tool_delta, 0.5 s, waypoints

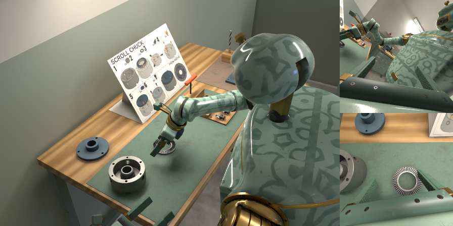R -60 849 904, -47 87 15, 30 0 95, 110. L -49 723 520, 73 -21 65, 51 -47 -72, 110. Base. Camera 897, -1 62 79, 100 2 0

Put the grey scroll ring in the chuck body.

R479526517511500482500 L500500500 B500500500
